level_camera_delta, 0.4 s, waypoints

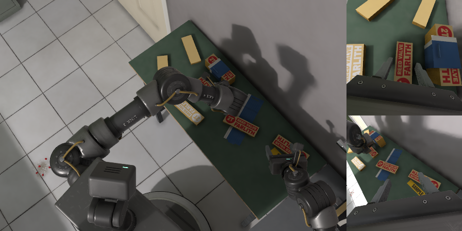R 261 1261 352, -6 68 73, 100 2 7, 72. L 24 1381 643, -28 81 51, 88 0 48, 60. Base. Camera 1400, -8 93 36, 100 9 0

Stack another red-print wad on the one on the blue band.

R500500500500500500500 L500501500500500500481 B500500500
